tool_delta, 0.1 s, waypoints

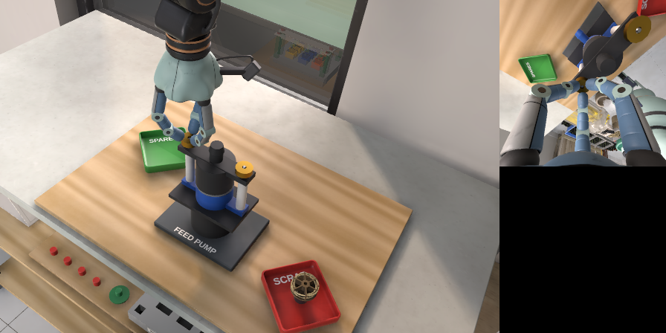R -52 478 542, 0 100 1, -37 1 -93, 13, tips 0 -14 145, 14 6 145, -13 8 145. Camera 689, 6 71 70, 100 -9 0

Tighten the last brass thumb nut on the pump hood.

R500499503500500513487t500504499i490497496m508495496
